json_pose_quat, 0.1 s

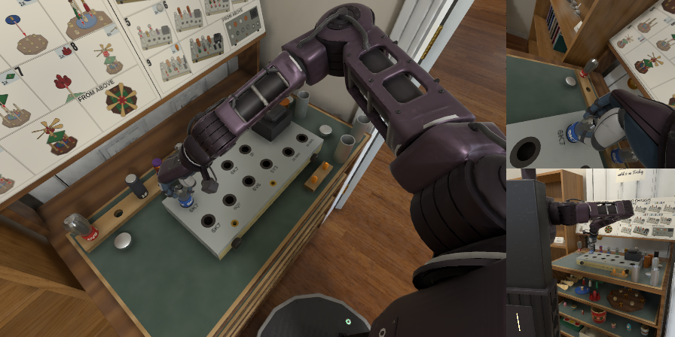R 493 -235 109, 0 1 -100, 96 29 0, 20, tips 13 23 104, 20 54 105, 4 56 105, -9 36 47, -18 35 42. Base. Camera 255 -15 614, 17 -54 -83, -96 -29 -1
{"arm": {"position": [0.493, -0.235, 0.109], "rotation": [0.003, -0.598, -0.802, -0.001], "gripper": 0.020, "thumb": [0.013, 0.023, 0.104], "index": [0.020, 0.054, 0.105], "middle": [0.004, 0.056, 0.105], "ring": [-0.009, 0.036, 0.047], "little": [-0.018, 0.035, 0.042]}, "base": [0.000, 0.000, 0.000]}

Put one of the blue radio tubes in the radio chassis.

{"arm": {"position": [0.492, -0.234, 0.099], "gripper": 0.004, "thumb": [0.016, 0.055, 0.090], "index": [0.017, 0.038, 0.099], "middle": [0.005, 0.039, 0.098], "ring": [-0.009, 0.035, 0.048], "little": [-0.018, 0.034, 0.043]}}
